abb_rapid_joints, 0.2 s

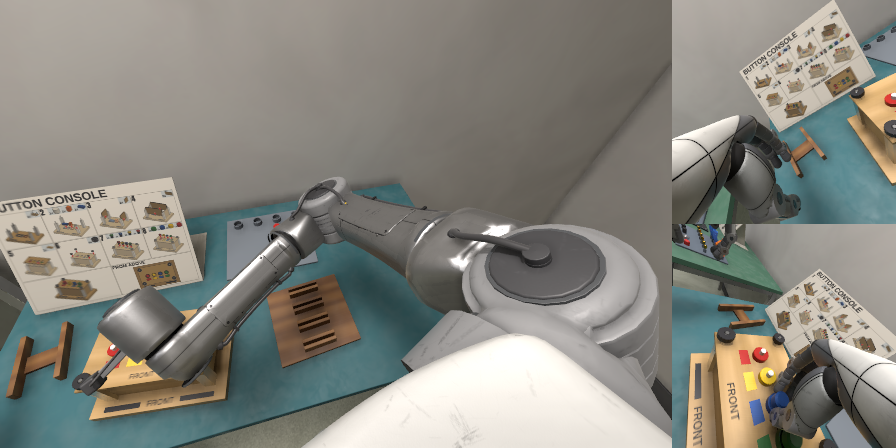R joints 61 21 -86 115 21 -89 93, 509 103 941, 0 1 -100, 97 26 1, 17, tips 16 32 134, 26 66 135, 6 65 133, -11 47 60. L joints 15 75 -27 122 51 -55 34, 566 402 992, 0 0 -100, -97 26 0, 44, tips 14 -20 134, 25 -80 135, 6 -81 135, -10 -43 71. Torso joints 818. Base. Head -38 47. Camera 117 -46 1516, 53 -42 -73, -62 -79 0
T_ROB_R: MoveAbsJ [60.6,20.7,-85.5,115.3,21.3,-88.9,93.0], vmax, fine, tool0;
T_ROB_R: g_MoveTo 16.9;
T_ROB_R: Set_thumb [15.6,32.4,134.2];
T_ROB_R: Set_index [25.9,66.0,134.9];
T_ROB_R: Set_middle [6.3,65.0,133.1];
T_ROB_R: Set_ring [-10.7,46.9,60.2];
T_ROB_L: MoveAbsJ [14.5,74.6,-27.4,122.3,50.9,-54.8,34.3], vmax, fine, tool0;
T_ROB_L: g_MoveTo 44.0;
T_ROB_L: Set_thumb [13.6,-20.3,134.0];
T_ROB_L: Set_index [25.2,-80.3,135.5];
T_ROB_L: Set_middle [6.5,-80.8,135.3];
T_ROB_L: Set_ring [-10.5,-43.4,71.2];
Set_torso [818.0];
Set_base [0.0,0.0,0.0];
Set_head [-38.1,47.0];

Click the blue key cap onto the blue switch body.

T_ROB_R: MoveAbsJ [60.5,20.8,-85.5,115.2,21.4,-88.8,93.0], vmax, fine, tool0;
T_ROB_R: g_MoveTo 21.2;
T_ROB_R: Set_thumb [15.5,30.3,133.2];
T_ROB_R: Set_index [25.9,69.1,134.9];
T_ROB_R: Set_middle [6.3,70.0,134.1];
T_ROB_R: Set_ring [-10.7,47.0,60.2];
T_ROB_L: Set_thumb [13.5,-20.4,134.0];
T_ROB_L: Set_middle [6.5,-80.7,135.4];
T_ROB_L: Set_ring [-10.5,-43.4,71.3];
Set_head [-38.0,47.0];
